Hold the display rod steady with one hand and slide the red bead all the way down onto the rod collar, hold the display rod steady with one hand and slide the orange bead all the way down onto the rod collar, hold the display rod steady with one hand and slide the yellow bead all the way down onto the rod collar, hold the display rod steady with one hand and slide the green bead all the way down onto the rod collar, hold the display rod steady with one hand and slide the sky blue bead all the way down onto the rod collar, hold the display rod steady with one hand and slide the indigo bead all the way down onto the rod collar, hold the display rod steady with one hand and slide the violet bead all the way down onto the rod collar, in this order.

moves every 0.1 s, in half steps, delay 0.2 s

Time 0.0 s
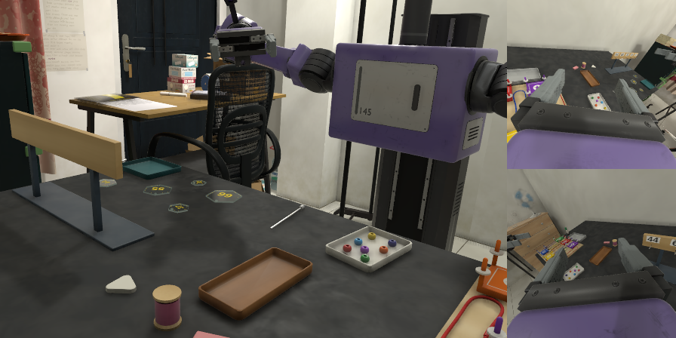C517 R496509454509514401401510493094e483508592 L592517391404516477475489596094e698552452

hold
R506510499506502499500 L498504501
R516524495517506497500 L493508504501502497500
R526540493530508495500 L486518509499504494500
R534552490539512494500 L479526511498508489500
R539560490545514493500 L472536515498510485500
R541564491547514492500 L467546519498512482500
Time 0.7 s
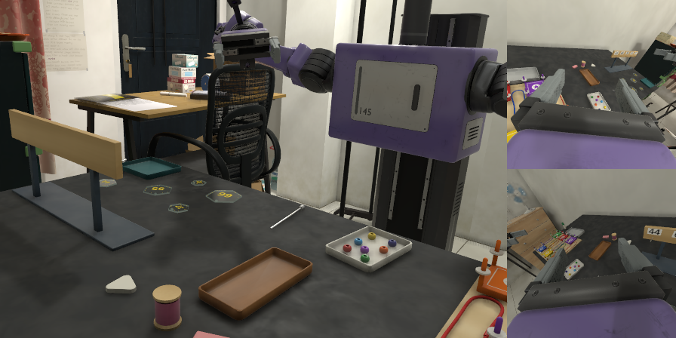C517 R498512454506524403401513497094e483506590 L591519392404517478476490596094e698552452

R542564492549516491500 L460552523499514479500
R541564493549516491500 L458556524499514479500
R542562495549516491500 L457558525498516478500
R543562494549514491460 L457558525498516478500
R543562494547514492460 L457558525496516479500
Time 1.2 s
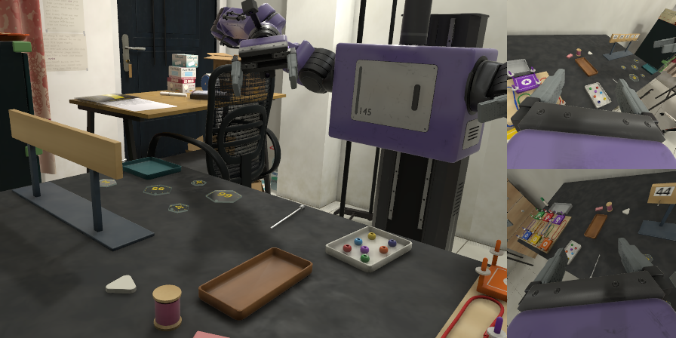C517 R506525452499553415402518512094e482495580 L584528396405529486483494598094e698548448

R543562494547514492460 L457558525496516479500
R543562497547514492466 L458560524498514478500
R544562498549514491500 L458558524498514478500
R544560498549514491500 L458560524498514478500
R542562499549514491500 L460560523498516478500
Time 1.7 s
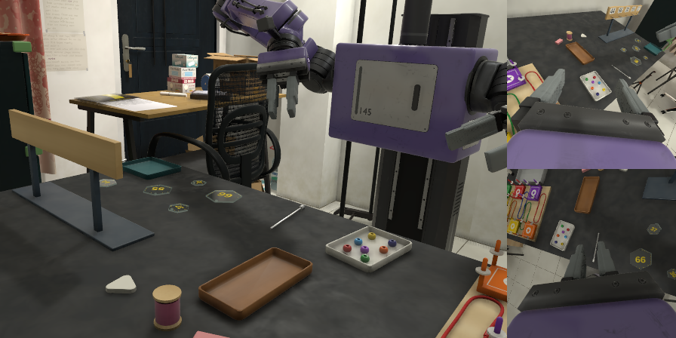C517 R514537451496577436405517527024e485484564 L575539401410542495493498600094e697542441

R539562499547514492500 L462562522498516478500
R536564501547514492500 L464562518498516478500
R533566503547514492500 L466564517498516478500
R529568505549514491500 L467564516498514478500
R525568506549514491500 L471560511497512481500
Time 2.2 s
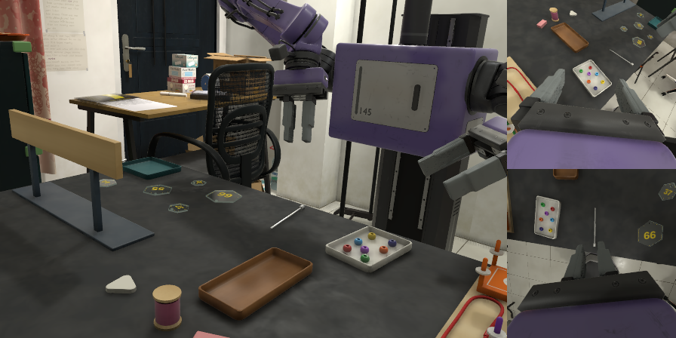C517 R522550450496594465409512541024e490479546 L567552405417555503504499600094e692533431

R520568506547514492500 L475554509497510483500
R515566509541512493500 L480546506498508489500
R510562508532510494500 L486534504
R504548507 L492522503
R502528503
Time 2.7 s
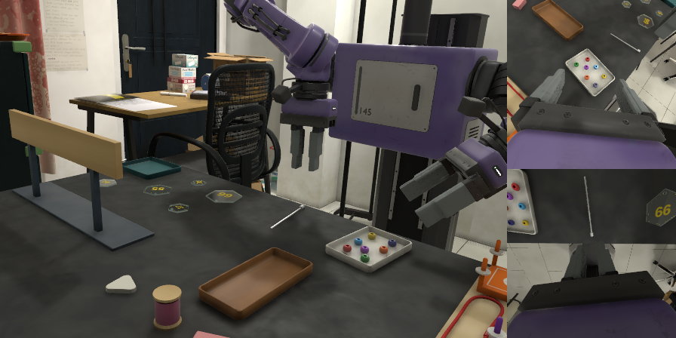C517 R527563452500600496414502551024e495482529 L562563407424565509511500599094e686526422

hold
R501504502502500499500
hold
R500500500
hold
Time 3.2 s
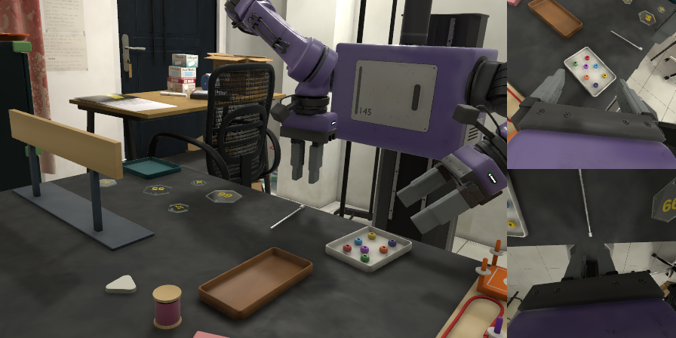C517 R527568452502600502415500553024e496485524 L561565407425565509512500599094e685525421

hold
R501514502500502500500
R501534502500504500500
R501560502500506500500
R501576502498506501500
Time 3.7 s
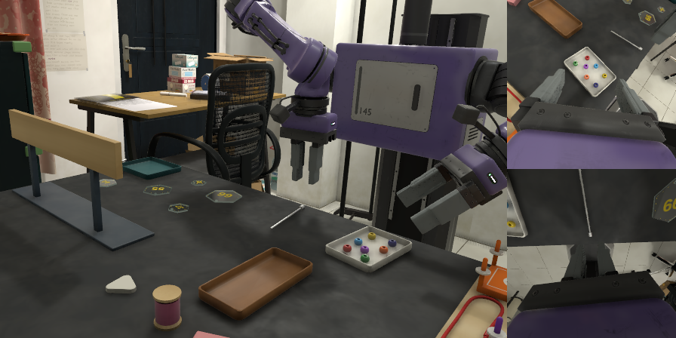C517 R527569452502600502415500553024e496485524 L562565407425565509512500599094e685525421

R503572501
R503554501
R501532502
hold
R500506500500500500500
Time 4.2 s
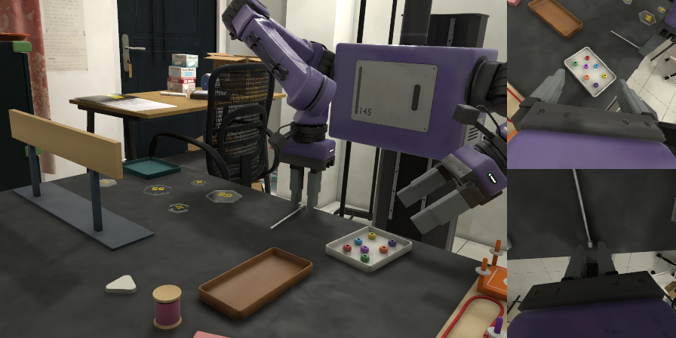C517 R527581452501600502417500556024e494491520 L561565407425565509512500599094e685525421

R500502500500500500476
hold
hold
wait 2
R500490500
R500476500497500502500
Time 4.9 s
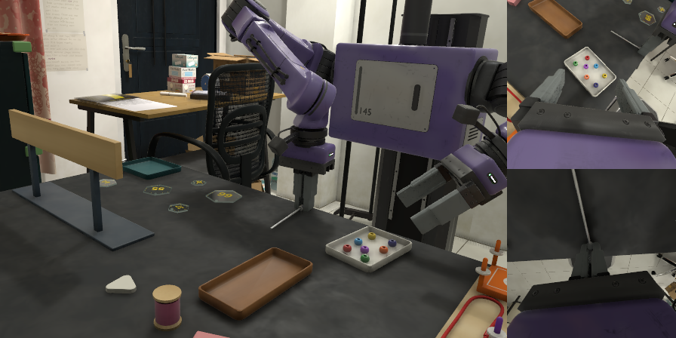C517 R527582452501600502417500556009e494491520 L561565407425565509512500599094e685525421

R500468500486496504500
R497468499472492508500
R497474499461488510500
R498478497455486512500e490468551
R501478494454484513500
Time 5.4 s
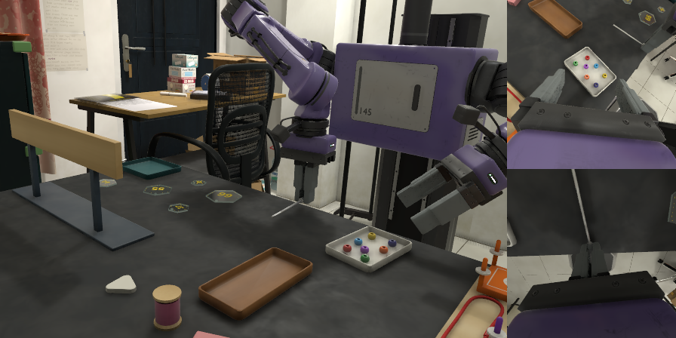C517 R527578452499600493416502554009e494489523 L562565407425565509512500599094e685525421

R502478492454484513500
R502478492454484513500
R504480491454484513500
R504480488454484513500 L498500501499500498500
R506482487454484513500
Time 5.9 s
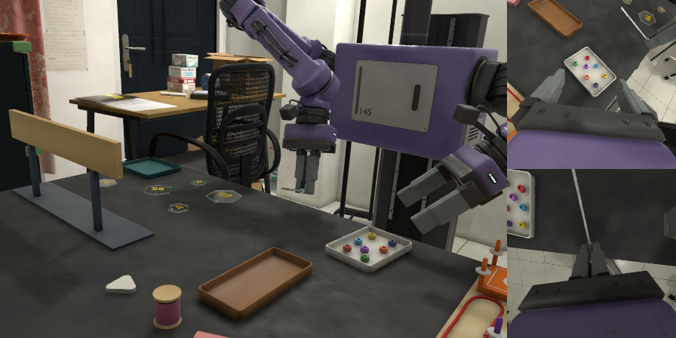C517 R527574451492592462410510543009e492483533 L562565407425565509512500599094e685525421

R508482486454484513500
R507482484454484513500
R507482481454484513500
R506482480453484511500 L500500500500500500460
R508482479451486512500 L490500499500502500460
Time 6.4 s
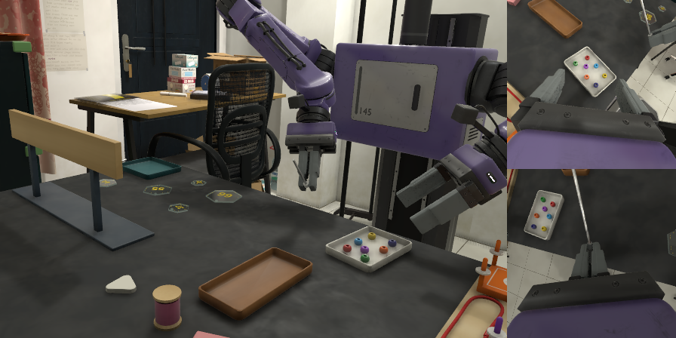C517 R528571448490575435405513529009e489483538 L561565407425566509512500599094e684525421

R508482479451486512500 L475502497500502500460
R509482478451484512500 L455504495500504500461
R507482477452484514500 L439506493500506500500
R507482477452484514500 L426506492500506500500
R507480477452484514500e477568500 L422506492500508500500
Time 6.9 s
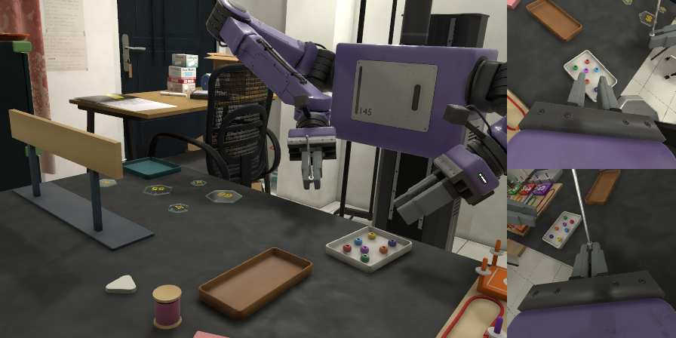C517 R529567443493548412402511514009e482496540 L556565406425566510514500599020e679521416

R509480478451484512500e480570498 L422510492500508500500
R509480478451484512500 L426520492500508500500
R508480479451486512500 L439530493500506500500
R508482479452486514500 L459540495500506500500
R505484482463488512500 L480536498
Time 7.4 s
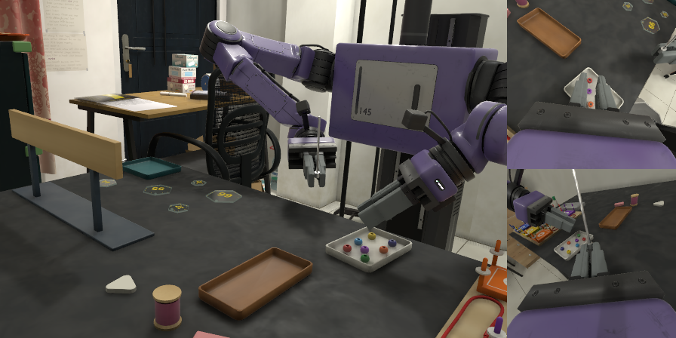C517 R531564439500520402400506502009e478506540 L542568405426566514519500598020e666514409

R505490490475492509500 L493524500
hold
hold
L500500500
hold
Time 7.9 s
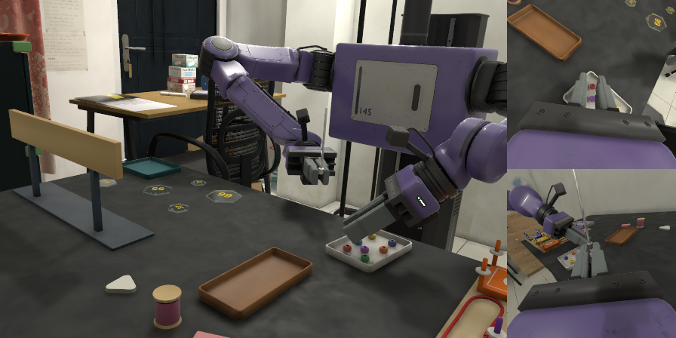C517 R532561437505500400400500495009e477516539 L539573405427566516521500598020e659513406

hold
L496506505
L490518514
L488528515
L490530511
L496526505
R500500500 L499520503
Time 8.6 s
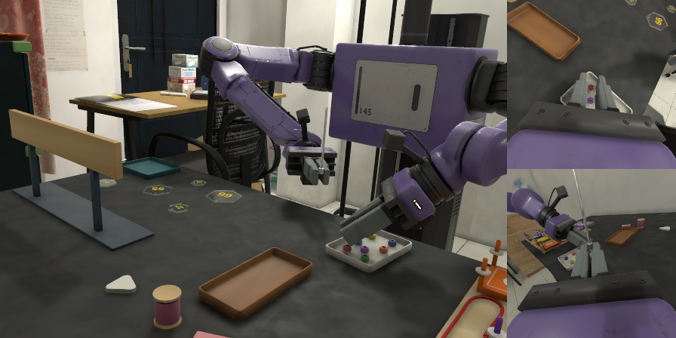C517 R532561437505500400400500495009e477516539 L537575406427566516521500598020e657513406

L501512502
hold
hold
L500500500498500501490
L500500500
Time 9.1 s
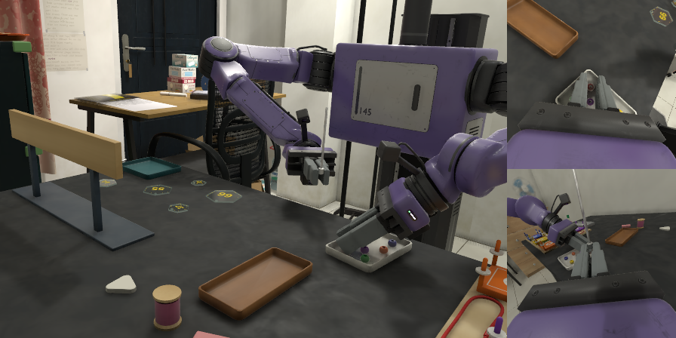C517 R532561437505500400400500495009e477516539 L537579407427566516521500598020e656514405

hold
L500500500500500500495
L500500500500500500494
L500488500
L500472500
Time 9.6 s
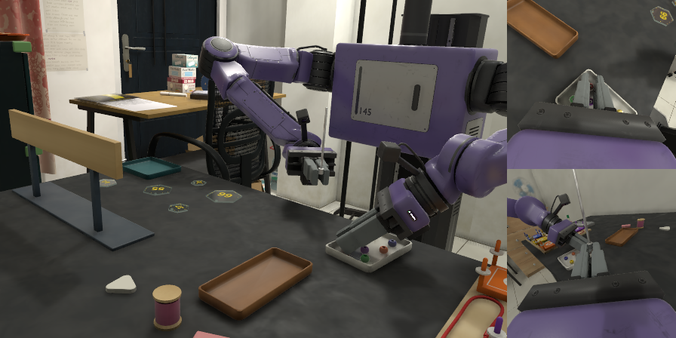C517 R532561437505500400400500495009e477516539 L537579407426566515521500598013e656514405

L500442507
L500412514
L502392529
L502382544
L500380557
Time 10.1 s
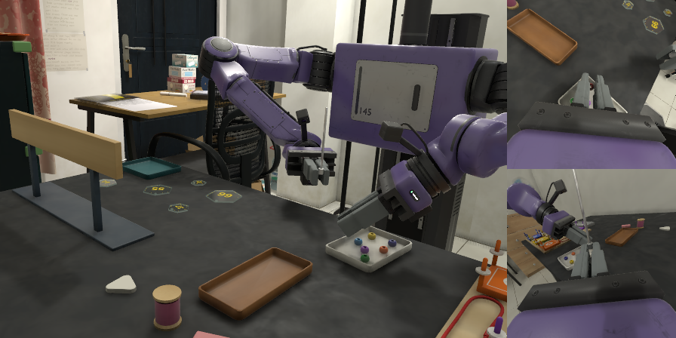C517 R532561436505500400400500495009e477516539 L537570408426566515521501598013e658512406

L500380564
L500380568
L501382570
L502386574
L501392577
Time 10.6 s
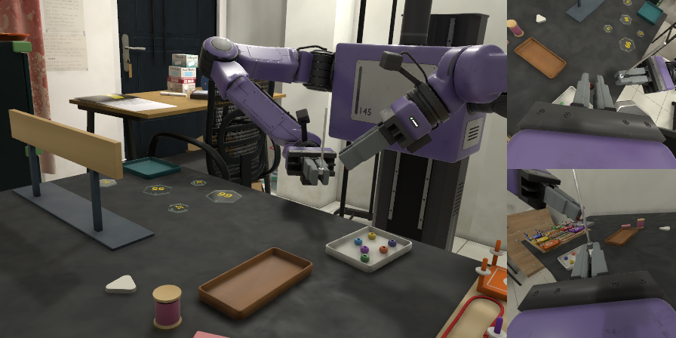C517 R532561437505500400400500495009e477516539 L537546419426566515521501598013e661505409

L500408575
L501430566
L501456547
hold
L500492512
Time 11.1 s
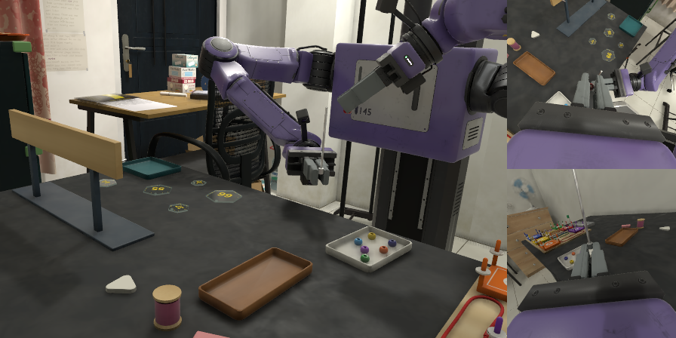C517 R532561437505500400400500495009e477516539 L537526434426566515521501598013e660496411

hold
hold
hold
L481500507501500502500
L464502513503500501500
L454504517
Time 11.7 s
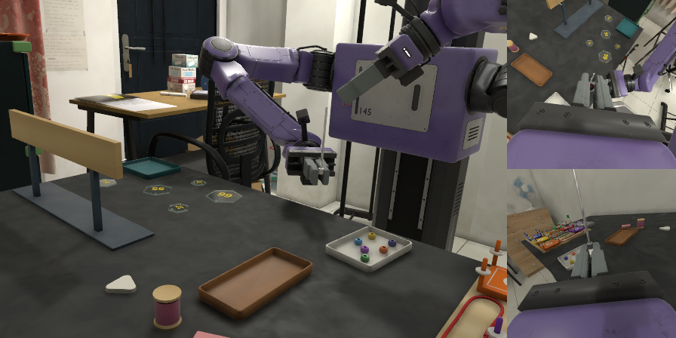C517 R532561437505500400400500495009e477516539 L537525435426566515521500598013e660495412

L457506518
L471506511501500502500
L487508506
L496512500
L498520501
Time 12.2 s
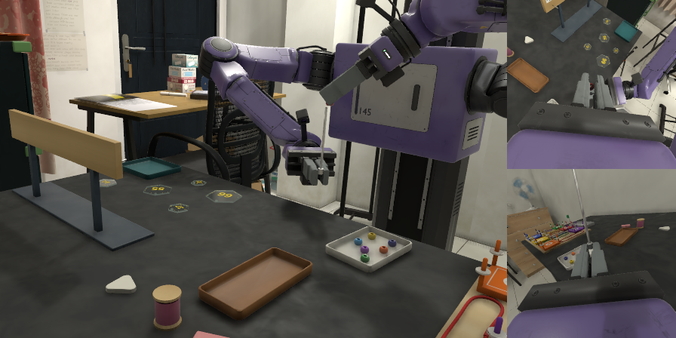C517 R532561437505500400400500495009e477516539 L530526438426566516521499598013e653492411

L498540501
L498564501
L500594500
L501614502
L501614502e485532484
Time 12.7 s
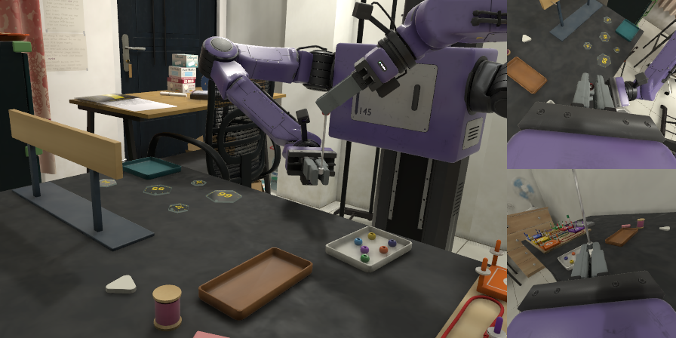C517 R532561437505500400400500495009e477516539 L529534438426565516521499598013e652494410

L502600503
L501570502
L501544502
hold
hold
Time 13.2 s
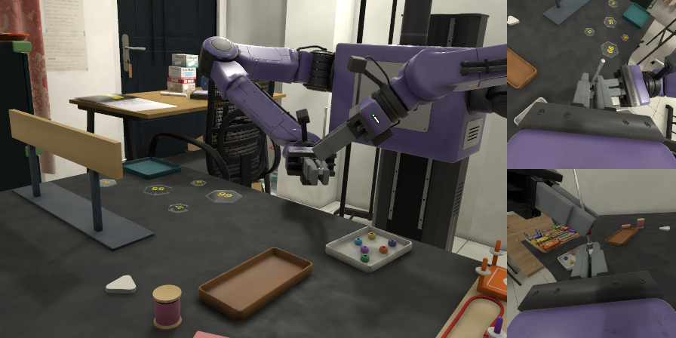C517 R532561437505500400400500495009e477516539 L529552438426565517521499598013e649498407

hold
hold
L500500500500500500510
L500500500500500500507
hold
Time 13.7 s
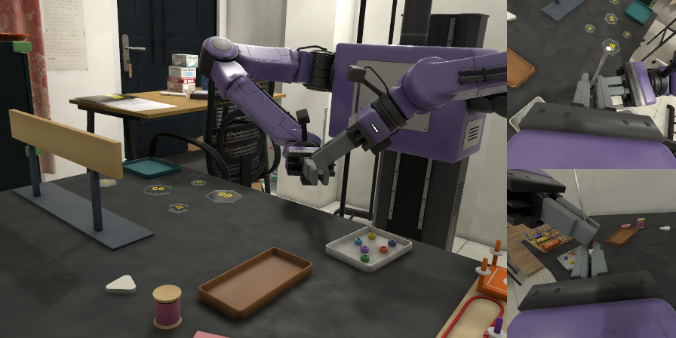C517 R532561437505500400400500495009e477516539 L529554438426565516521499598015e649499407

hold
L504500500
L518498496
L537498491
L552500477500506500500
L559508463499512498500
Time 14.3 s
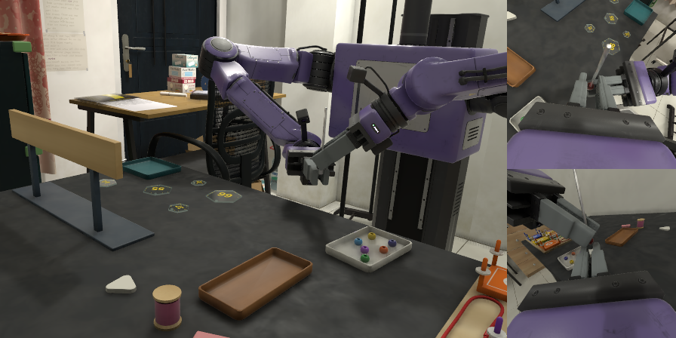C517 R532561437505500400400500495009e477516539 L530555438426565516521499598020e650499407

L558524438499518498500
L554536417499524498500
L553546400499526498500
L552552392499530498500
L551558390499530498500
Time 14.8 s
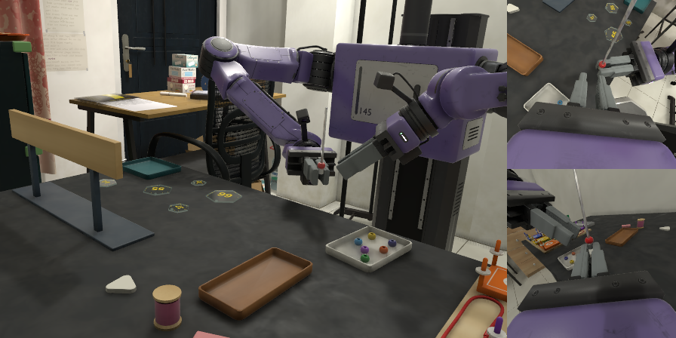C517 R532561437505500400400500495009e477516539 L541557429428566522528500596020e663507409

L548562396497530499500
L539560416498524501500
L529554441498518501500
L516536466
L508520486
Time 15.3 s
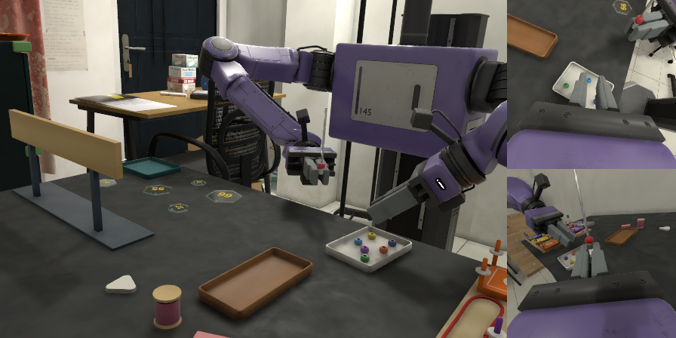C517 R532561437505500400400500495009e477516539 L550568409434566535546500589020e667515409

hold
hold
hold
L496512509
L493522516499500498500
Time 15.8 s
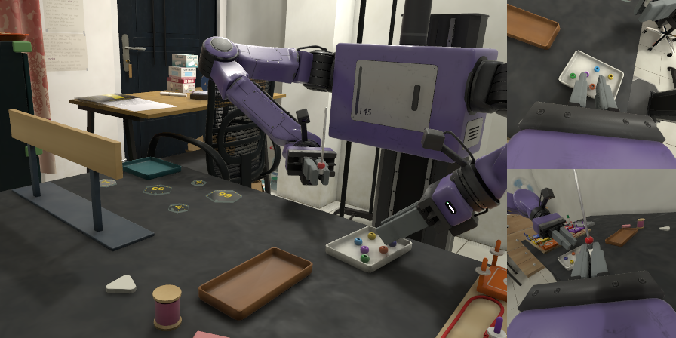C517 R532561437505500400400500495009e477516539 L552573405435566537550500587020e666516409

L493530519
L496530512
L499524506
L501516502
L500508500
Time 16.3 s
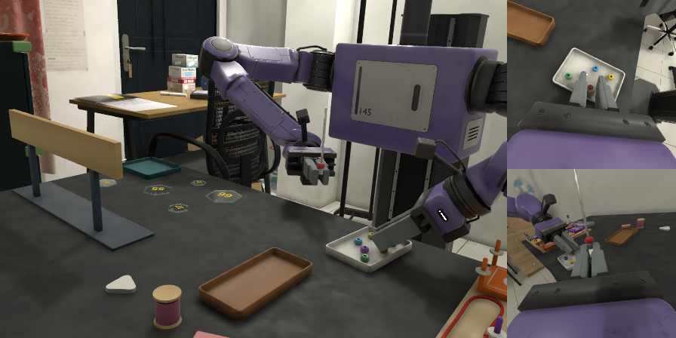C517 R532561437505500400400500495009e477516539 L551577407436567537550500587020e665517408

hold
hold
L500500500500500500489
hold
hold
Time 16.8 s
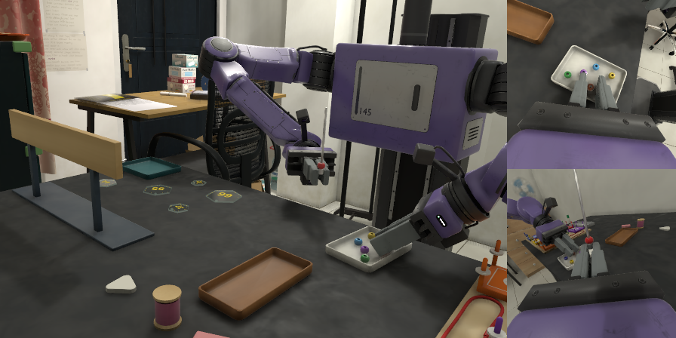C517 R532561437505500400400500495009e477516539 L551579407436567537550500587020e664517408

hold
L500498500500500500495
L500482500500500500504
L499460503500498500500
L495428510500494500500
L488402519500488500500
L482386535502484499500
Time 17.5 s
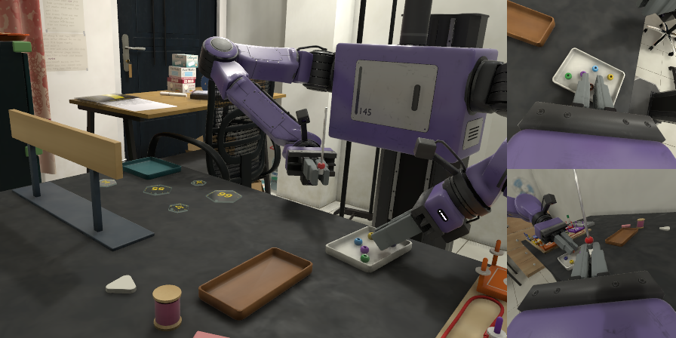C517 R532561436505500400400500495009e477516539 L551576407435567537549500587013e665517408

L474380549502482499500
L469380560503482501500
L467382563503482501500
L465382565503480501500
L464384567502480499500
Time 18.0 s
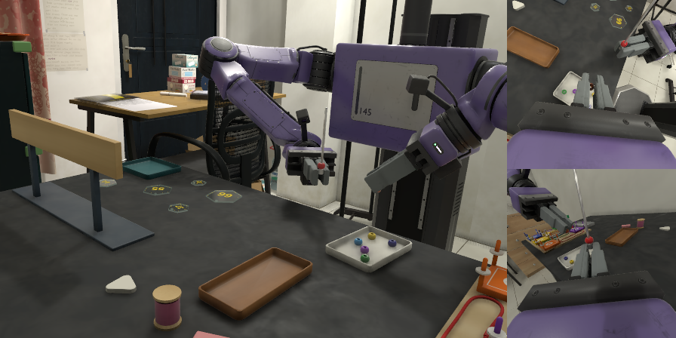C517 R532561437505500400400500495009e477516539 L547554415432567530540499592013e668512410

L462388571500480500500
L461398574500482500500
L466418566501486502500
L473440555
L484464534
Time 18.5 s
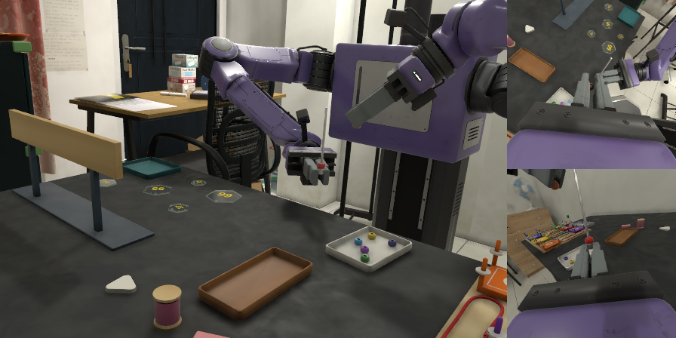C517 R532561437505500400400500495009e477516539 L540532428429567521527499596013e663501411

hold
L497494507500498500500
hold
hold
L500500500500500500500
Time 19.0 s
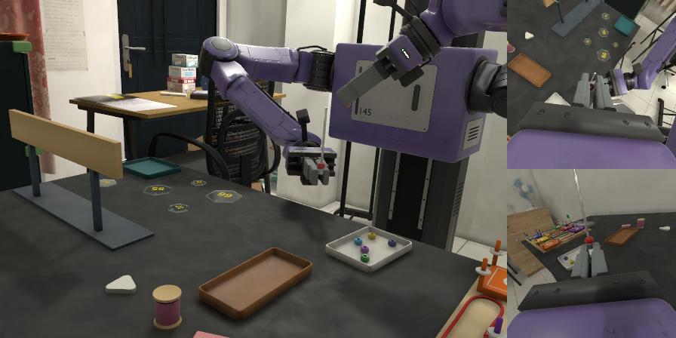C517 R532561437505500400400500495009e477516539 L537526434428567519524498597013e659495411

L497500502
L482500509
L464500518
L456502520
L458504519
L471508514
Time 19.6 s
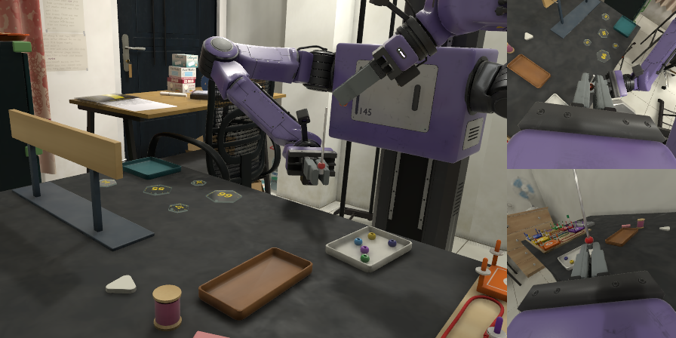C517 R532561436505500400400499495009e477516539 L535526435428567519524498597013e657494411

L485510507
L495512503
L501518502
L501538502
L501560502
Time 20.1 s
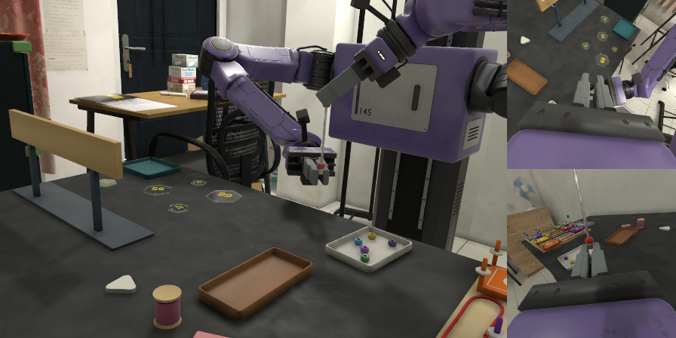C517 R532561437505500400400500495009e477516539 L529527438428567519524498597013e651491411

L500584500
L501602502
L501600502
L502590503
L501564502
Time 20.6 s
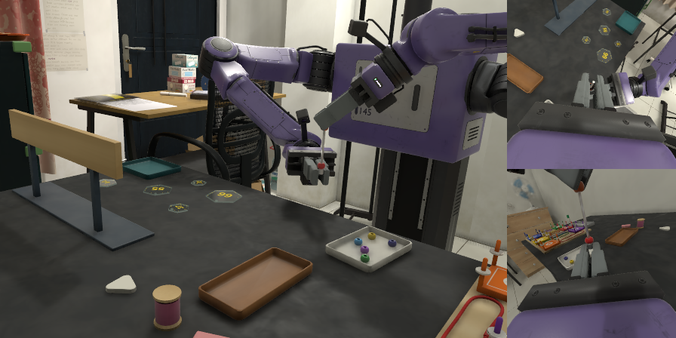C517 R532561437505500400400500495009e477516539 L529539438428567519524498597013e650494409

L501540502
hold
L500508500
hold
hold
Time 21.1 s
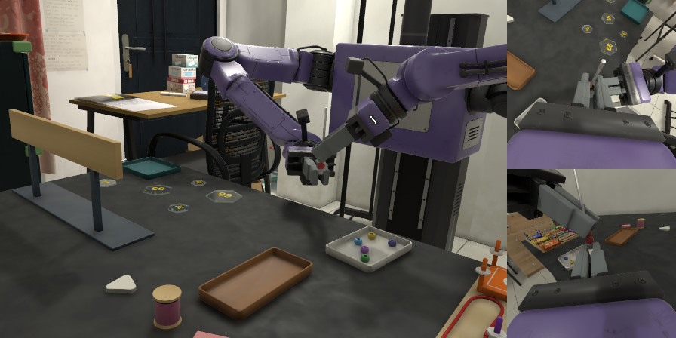C517 R532561437505500400400500495009e477516539 L529552438428567519524498597013e648497408

L500500500500500500510
L500500500500500500506
hold
hold
L503500501
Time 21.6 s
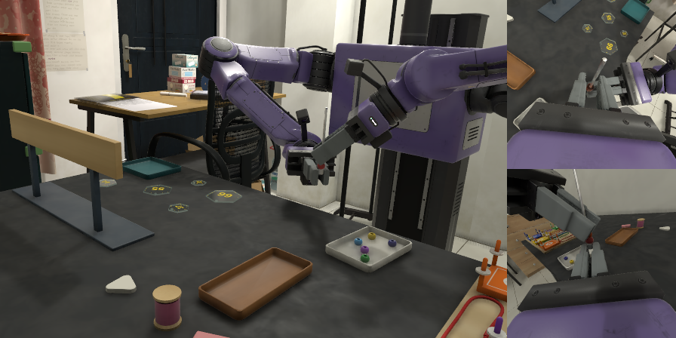C517 R532561437505500400400500495009e477516539 L529552438428567519524498597019e648497408

L517498497
L532498491500502500500
L549502481500510500500
L558512473498520501500
L559530458500530500500
L552546448500538500500
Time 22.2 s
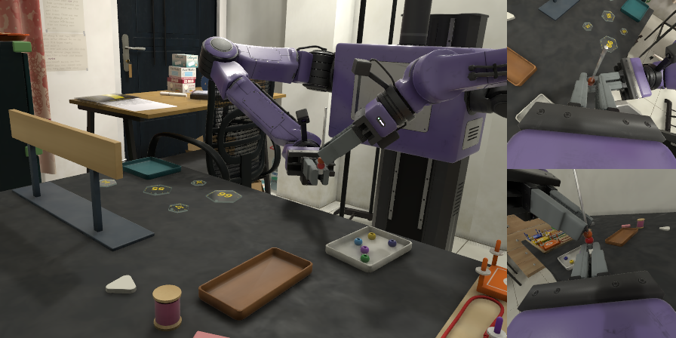C517 R532561437505500400400500495009e477516539 L533552437428567520525499597019e653499408

L547556440500544500500
L545564436497546499500
L545566436498548501500
L543568440498546501500
L535564450498538501500
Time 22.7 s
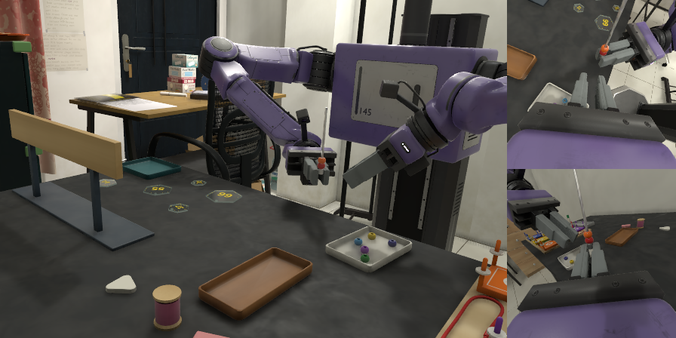C517 R532561437505500400400500495009e477516539 L545562426436567538551499586019e662512408

L524554463498530501500
L515536479
L508520490
hold
hold
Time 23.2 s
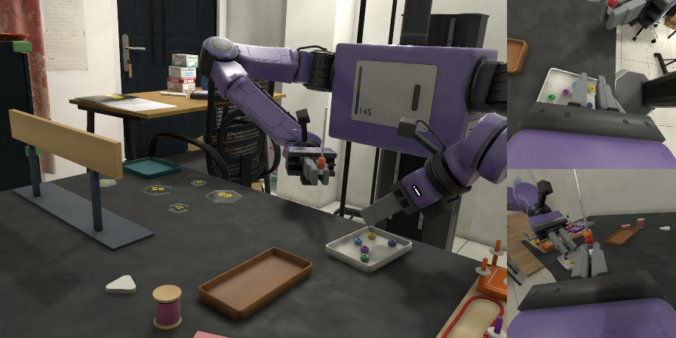C517 R532561436505500400400500495009e477516539 L550572418445567550568500574019e660515406

hold
hold
L499510510
L497520518499500498500
L498530520
L499530513
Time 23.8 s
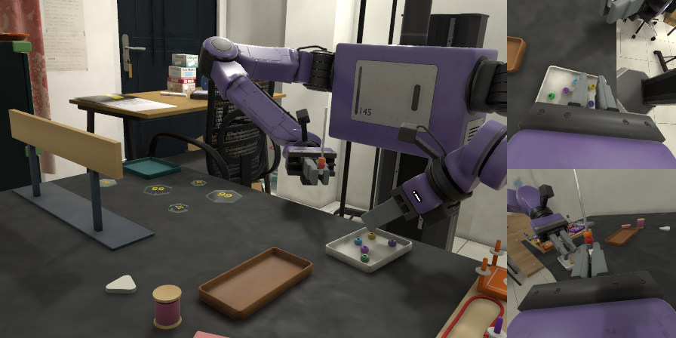C517 R532561437505500400400500495009e477516539 L550574418446567551569500573019e660515406

L500524504
L500518500
hold
L500504500
hold
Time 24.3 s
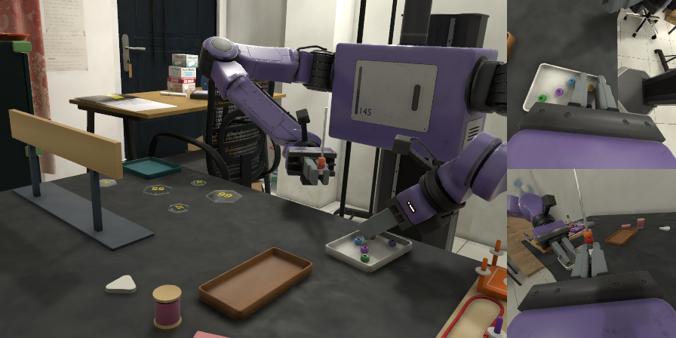C517 R532561437505500400400500495009e477516539 L550579420447568551569500573019e659516406

L501500502500500500490
hold
L500500500
hold
L500496500
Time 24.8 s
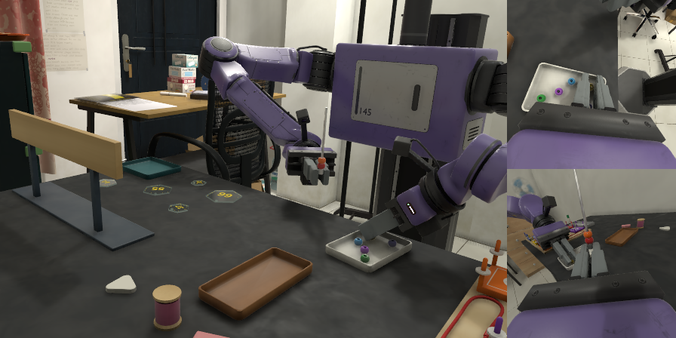C517 R532561437505500400400500495009e477516539 L550579420447568551569500573014e659516406

L500478500500498500495
L498454501500494500500
L494418506500484500500
L489388512502472499500
L479366520502464499500
L473356529503460501500
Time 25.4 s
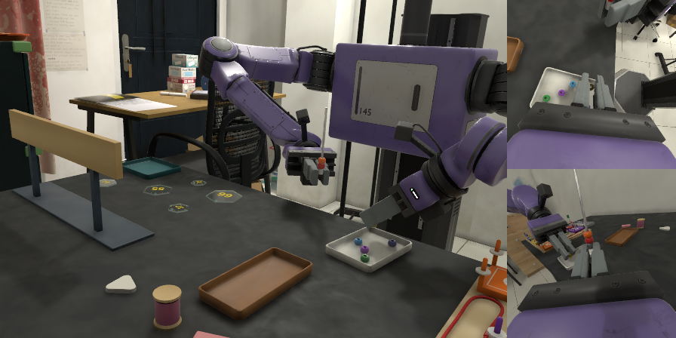C517 R532561436505500400400500495009e477516539 L550571420444568548565500576013e660515407

L469354534503460501500
L467356537503458501500
L463360542503458501500
L459370547503460501500
L457396548502468499500
